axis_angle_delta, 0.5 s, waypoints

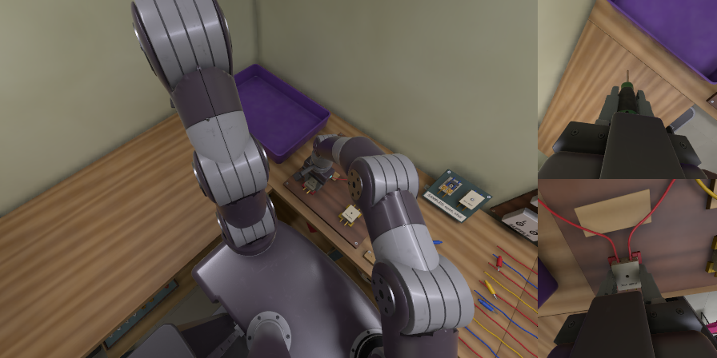R 372 205 23, 1 0 -100, -2 -100 0, 41. L 202 583 267, 9 28 -96, 43 -88 -21, 31. Base. Camera -13 49 749, 34 34 -88, 71 -70 0

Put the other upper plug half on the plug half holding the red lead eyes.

right position: 0.0 0.0 0.0; rotation: 0.60 -0.80 -0.07 0.2; gripper: 5.8
left position: 0.1 -0.1 0.1; gripper: 2.1
base: 0.0 0.0 0.0
